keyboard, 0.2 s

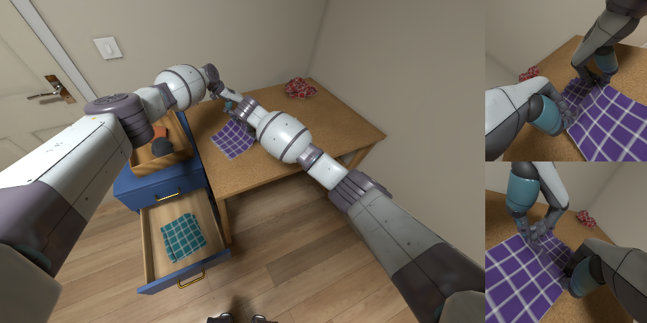R 60 631 674, 0 100 0, 50 0 87, 0, tips 23 52 151, 30 71 154, 7 67 152. L -39 603 776, -1 100 0, -94 -1 -33, 0, tips 21 -52 151, 29 -68 154, 6 -65 152. Base. Head 3 52. Camera 1491, 0 78 62, 100 0 0

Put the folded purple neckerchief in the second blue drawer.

R> d1 r12 L> a1 r1 w1 q1
